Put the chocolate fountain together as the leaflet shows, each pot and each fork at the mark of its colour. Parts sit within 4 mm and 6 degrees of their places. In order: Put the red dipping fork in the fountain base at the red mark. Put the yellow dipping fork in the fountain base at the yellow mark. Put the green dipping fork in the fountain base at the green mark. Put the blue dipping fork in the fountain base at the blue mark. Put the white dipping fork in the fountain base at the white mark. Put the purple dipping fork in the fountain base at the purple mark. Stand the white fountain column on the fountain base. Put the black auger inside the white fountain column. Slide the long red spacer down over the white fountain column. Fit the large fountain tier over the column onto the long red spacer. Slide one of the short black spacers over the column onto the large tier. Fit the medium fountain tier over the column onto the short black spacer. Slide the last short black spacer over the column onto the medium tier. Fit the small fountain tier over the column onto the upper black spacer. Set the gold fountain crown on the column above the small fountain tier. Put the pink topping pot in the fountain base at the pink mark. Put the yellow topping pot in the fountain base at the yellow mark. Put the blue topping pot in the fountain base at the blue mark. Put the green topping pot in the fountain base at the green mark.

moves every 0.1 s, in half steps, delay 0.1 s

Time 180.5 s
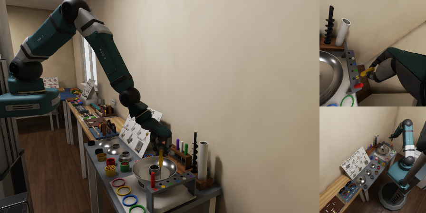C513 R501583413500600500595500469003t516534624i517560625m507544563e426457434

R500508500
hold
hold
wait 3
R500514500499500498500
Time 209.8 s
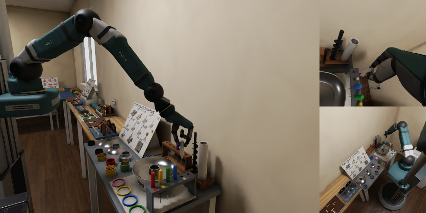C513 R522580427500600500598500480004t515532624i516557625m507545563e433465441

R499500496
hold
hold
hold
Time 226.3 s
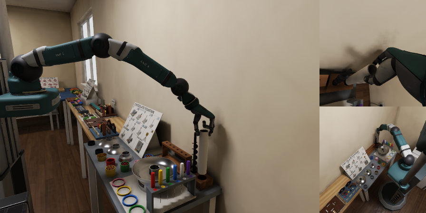C513 R547572451500600500600500495020t515521624i515570626m507544564e439475452

R408458499m500501499
R399474499
R397480499501502502500
R395484500
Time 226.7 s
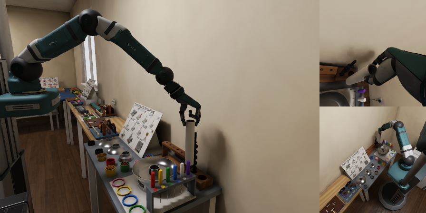C513 R528564451501600500600499495021t515521624i515570626m507544563e428455452

R393484501
R395486500
R397490499501502502500
R409508499
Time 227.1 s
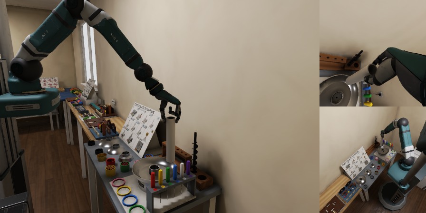C513 R507560450501600500600499494021t515521624i515570626m507544563e416442452

R428526498
R457536500
R482534498
R496522500
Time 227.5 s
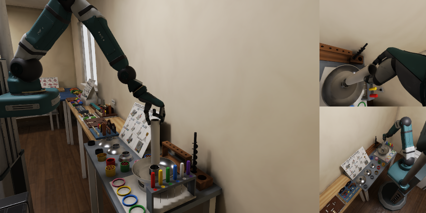C513 R494565450501600500600499493021t515521624i515570626m507544563e415441452

R498508501501500502500
R498500501
hold
hold
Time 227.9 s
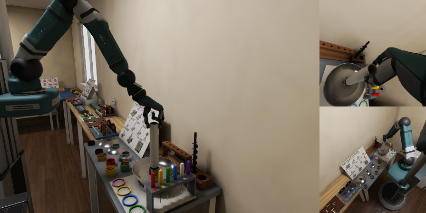C513 R493567450500600500600500493021t515521624i515570626m507544563e415442452

hold
R502502499
R504506499
R502510499
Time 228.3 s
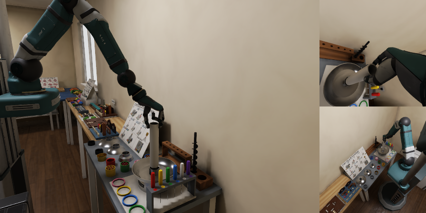C513 R494568450500600500600500493021t515521624i515570626m507544563e416442452

R500510500
R500508500
R500506500
R500504500
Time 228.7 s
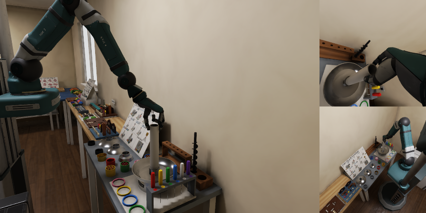C513 R494570450500600500600500493021t515521624i515570626m507544563e417443452

hold
hold
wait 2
R500512500502502499500
R500526500
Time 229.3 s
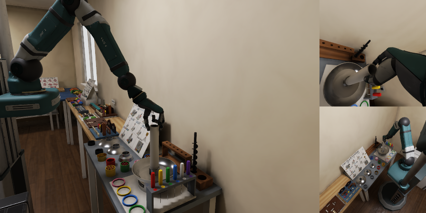C513 R494570450500600500600500493021t515521624i515570626m507544563e418444452

R500532500
R502526499
R500514500
hold
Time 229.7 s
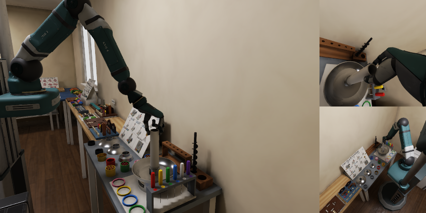C513 R494576450500600501600500492021t515521624i515570626m507544563e421447451

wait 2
R500502500t501513497i501487497
R500504500t500504499i500496499
Rt500499500i500501500
Rt500497500i500503500
Rt500495500i500505500
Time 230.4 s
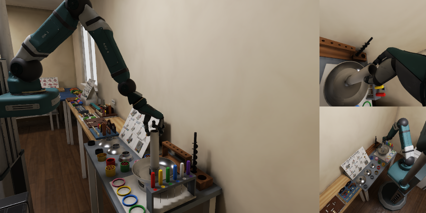C513 R494577450500600501600500492023t515520624i515571625m507544563e421448451

R500498500t501490500i501512500m500499505
R500480500t501493500i501509500m500500506
R500458500t500497500i500505500m500501507
R499434498m500500506
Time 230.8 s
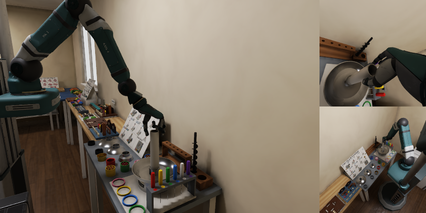C513 R494574450500600501600500492036t515511624i515582626m507544568e419445452

R504418500t500501500m500499505
R526428507
R555452515501496502500
R581486520501494502500
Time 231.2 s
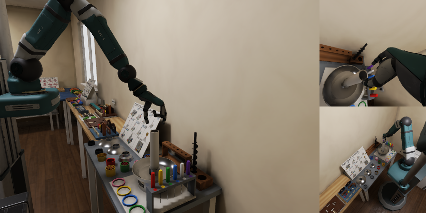C513 R497560451500600501600500492035t515512624i515581626m507543573e413440453

R596512525500494500500
R598524526499494498500
R598526526499494498500
R599526528499494498500m500500501
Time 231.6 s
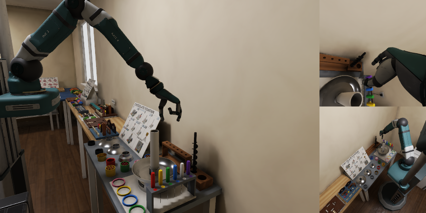C513 R516562456499600501600501497035t515512624i515581626m507543574e425451455

R599528528499494498500
R594530526499494498500
R581532522
R555532515
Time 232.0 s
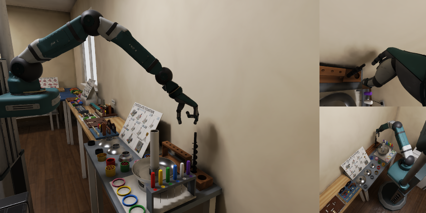C513 R536567461499600500600501501035t515512624i515581626m507543574e436468457

R529530508499498498500
R512518504
hold
hold
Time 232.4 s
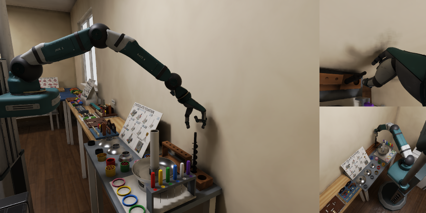C513 R542572463499600500600501502035t515512624i515581626m507543574e438474457

hold
hold
R499526498t500505500i500495500
R499548498
R500552500i500495500
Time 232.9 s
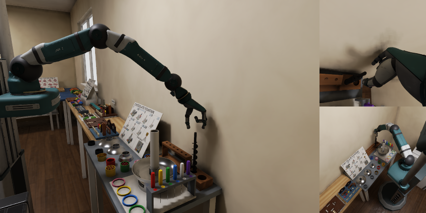C513 R542576463499600500600501502032t515514624i515579626m507543574e439477457

R500536500t500504500i500494500
R498520501t500504500i500494500
Rt500504500i500494500
Rt500504500i500494500
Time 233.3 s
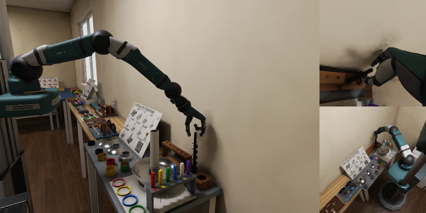C513 R542582463500600500600500502023t515519624i515572626m507543574e440480457

Rt500504500i500494500
Rt500504500i500494500
Rt500505500i501494500
Rt500505500i501494500
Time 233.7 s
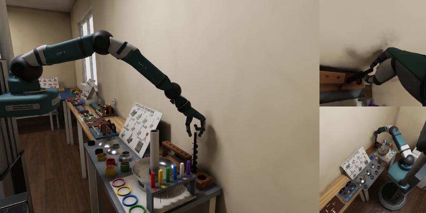C513 R542582463500600500600500502016t515524625i515565626m507543574e440480457

Rt500505500i501494500
Rt499505500i500494500
Rt499505500i500494500
Rt500505500i501494500
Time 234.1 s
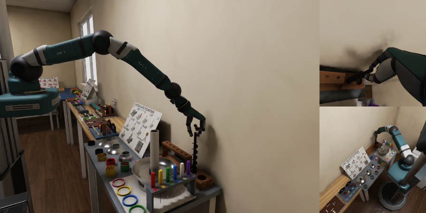C513 R542582463500600500600500502007t515529625i516559626m507543574e440480457

Rt500505500i501493500
Rt500502499i500497499
Rt501506498i501493497m500500499
Rt501512496i502489495m500500497
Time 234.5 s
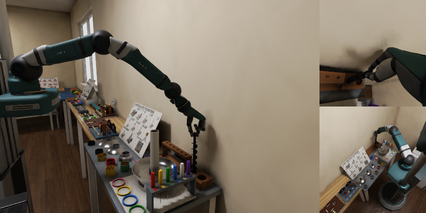C513 R542582463500600500600500502003t515531625i516554626m507543574e440480457

Rt502517495i502489495
Ri502491496m500500497
Rt502516495i502492496m500500497
Ri501492496m500500497
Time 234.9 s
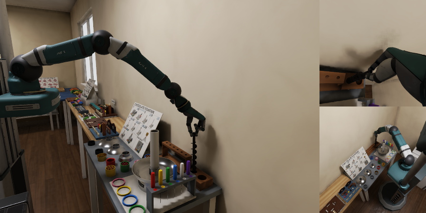C513 R542582463500600500600500502002t515530625i517551625m507543571e440480457

hold
Ri501492496m500500497
hold
Ri502492496m500500497
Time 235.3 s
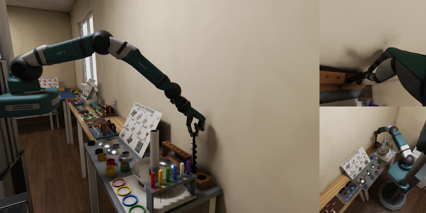C513 R542582463500600500600500502002t514530625i517551625m507543568e440480457

hold
R500496500t503516496i501492496m500500497
R500480500
R500458500
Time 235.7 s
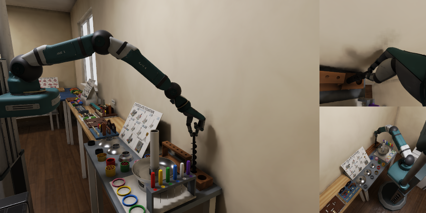C513 R542582463500600500600500502002t514530625i517551625m507543564e440479457

R500426500i501492496m500501499
R497402499
R493390498
R488388496
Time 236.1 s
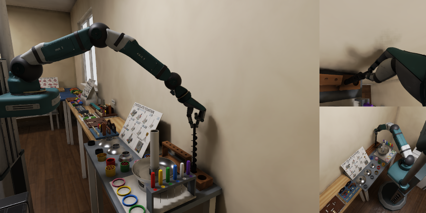C513 R542566463500600500600500502002t514530625i517551625m507544563e435467457

R483386496
R476388492500502500500
R464392490
R454396488501502502500
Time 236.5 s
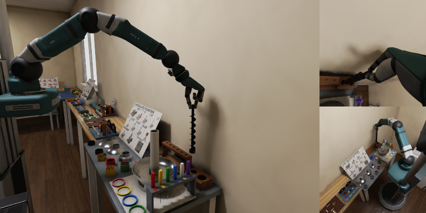C513 R537542462501600500600499501002t514530625i517551625m507544563e426452456

R442404484t504516495i501493496m500501500
R430414480499502503500
R418426476500504504500t504517495
R409436475500506504500t503514496i502488495
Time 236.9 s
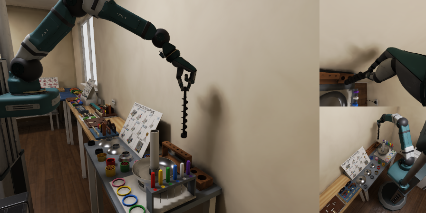C513 R525523458500600500600500500002t516533624i516554626m507545563e411438455

R404444473
R404448473499506503500t500511496
R408464473500506504500
R415484475500506504500
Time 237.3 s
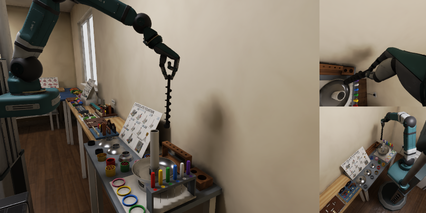C513 R508513453499600500600501496001t518534624i516555626m507545563e396429454

R444512483
R476528492
R497524497t499509498i502488496
R501510497t499505499i501492498
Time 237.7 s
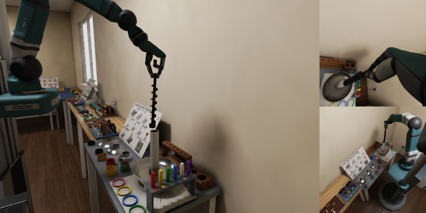C513 R495514450498600500600502494001t517534624i516555626m507545563e387425454

Rt499504499i501494498
Rm500499501
hold
Rt500506498m500499502
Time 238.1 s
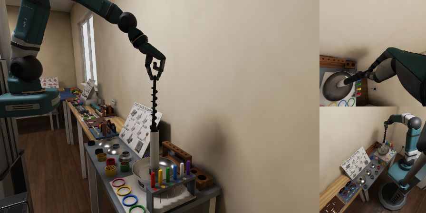C513 R495515450497600500600503494002t516532624i516555626m507545564e387425454

hold
hold
R500502500
R500506500
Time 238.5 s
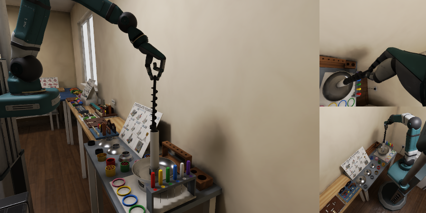C513 R495515450497600500600503494002t516533624i516555626m507544565e387425454

hold
hold
hold
hold
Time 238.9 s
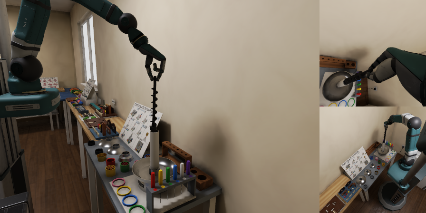C513 R495515450497600500600503494002t516533624i516555626m507544565e388425454

hold
Rt499506499
hold
hold
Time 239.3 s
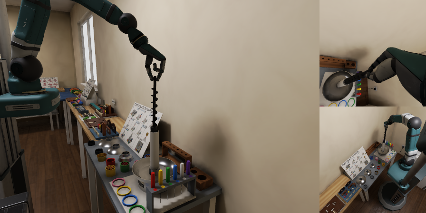C513 R495515450497600500600503494002t516532624i516555626m507544565e388425454

hold
hold
hold
hold
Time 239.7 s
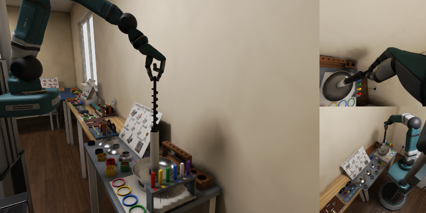C513 R495515450497600500600503494002t515533624i516555626m507544565e388425454

Ri501493498
Rt500507498m500500499
Rt501507498
Ri502492497m500501499
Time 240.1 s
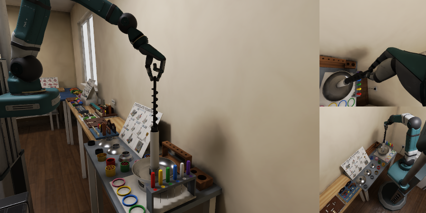C513 R495515450497600500600503494002t515533624i516555626m507544565e388425454

Rt501507498m500501499
Rt501508498
Ri501492497m500500499
R498500501499500498500
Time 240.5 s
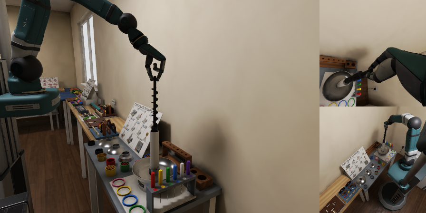C513 R495515450497600500600503494002t515533624i517554626m507545564e388425454

hold
R496500500499500498500t502509497i501491497
R496500500499500498500
R497500499500500496500
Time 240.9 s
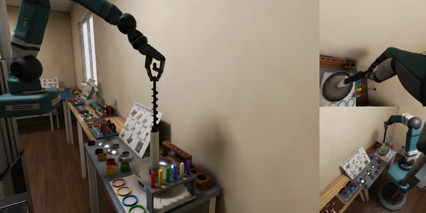C513 R495516450498600499600502494002t515533624i517555626m507545563e387425454

R498500501i501490496
R498502501i501489496
R500506500t501510497
R500510500
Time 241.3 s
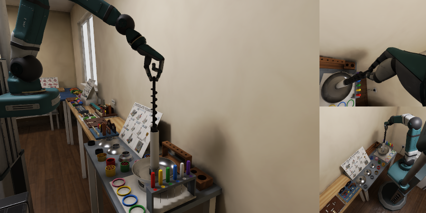C513 R494516450500600499600500494002t515533624i516554625m507545563e386425454

R500510500
R500506500t501511497i502489496
hold
hold
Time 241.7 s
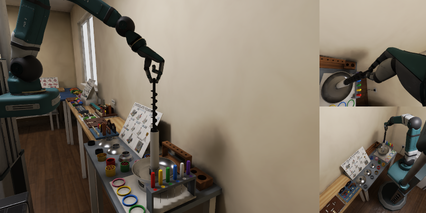C513 R494518450500600499600500494002t515533624i516554626m507545563e387425454

hold
Rt501512497i502488496
Ri502488495
Ri502487495
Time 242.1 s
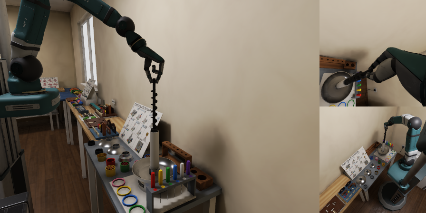C513 R494518450500600499600500494001t515533624i516554626m507545563e387425454

Rt502512496
hold
R499510498
R499528498
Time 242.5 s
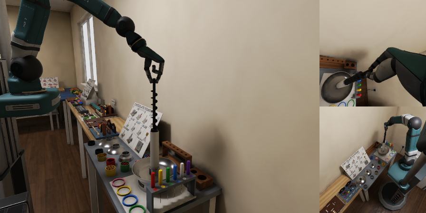C513 R494518450500600499600500494001t515533624i516554626m507545563e387425454

R500550500
R500566500
R500576500499500498500
R499580498
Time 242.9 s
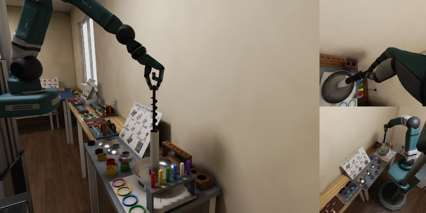C513 R494529450500600499600500494001t515533624i516554626m507545563e393428453

R497580499
R498578501
R500578500
R500580500
